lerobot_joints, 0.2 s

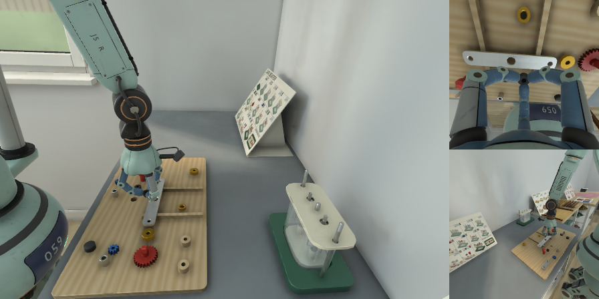R joints -17 17 140 -4 18 136, 297 91 70, 1 1 -100, -44 -90 -1, 15, tips 0 -16 132, 13 8 131, -13 8 131. Torso joints 313. Base. Camera 442 -410 492, 9 86 -49, 100 -8 4
{"j1.pos": -16.5, "j2.pos": 16.7, "j3.pos": 140.0, "j4.pos": -3.8, "j5.pos": 18.1, "j6.pos": 136.4, "grip.pos": 11, "thumb_x.pos": 0.0, "thumb_y.pos": -16.3, "thumb_z.pos": 131.5, "index_x.pos": 13.4, "index_y.pos": 7.6, "index_z.pos": 131.2, "middle_x.pos": -13.4, "middle_y.pos": 7.7, "middle_z.pos": 131.5, "t1.pos": 313.3, "forward.pos": 0.0, "left.pos": 0.0, "turn_left.pos": 0.0}

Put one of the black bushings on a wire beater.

{"j1.pos": -10.0, "j2.pos": 16.8, "j3.pos": 134.0, "j4.pos": -2.8, "j5.pos": 24.1, "j6.pos": 129.3, "grip.pos": 0, "thumb_x.pos": 0.0, "thumb_y.pos": -6.1, "thumb_z.pos": 125.0, "index_x.pos": 0.1, "index_y.pos": 0.0, "index_z.pos": 120.9, "middle_x.pos": 0.3, "middle_y.pos": -0.1, "middle_z.pos": 120.8, "t1.pos": 313.2, "forward.pos": 0.0, "left.pos": 0.0, "turn_left.pos": 0.0}
